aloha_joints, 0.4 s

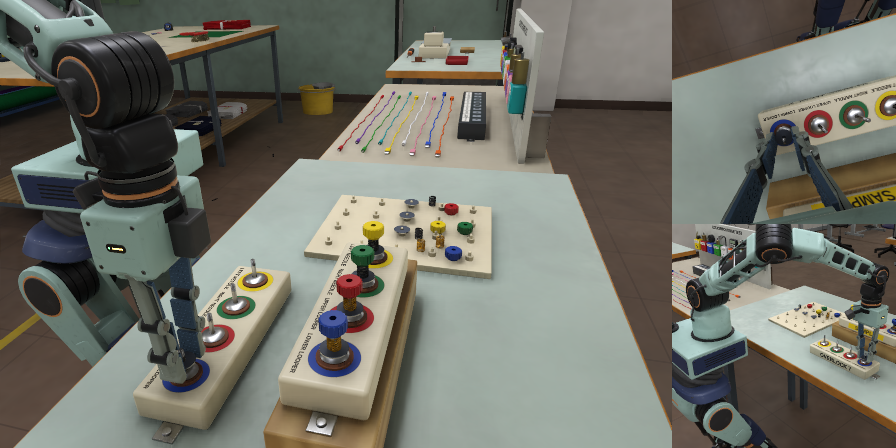R joints 87 53 61 95 -51 64 -13, 385 -389 931, 0 0 -100, -1 100 0, 27. Torso joints 368. Base. Camera 661 -720 1277, -26 85 -46, 96 27 -3
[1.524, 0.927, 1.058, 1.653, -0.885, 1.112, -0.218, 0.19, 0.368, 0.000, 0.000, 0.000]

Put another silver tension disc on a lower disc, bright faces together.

[1.521, 0.933, 1.049, 1.657, -0.891, 1.101, -0.215, 0.17, 0.368, 0.000, 0.000, 0.000]
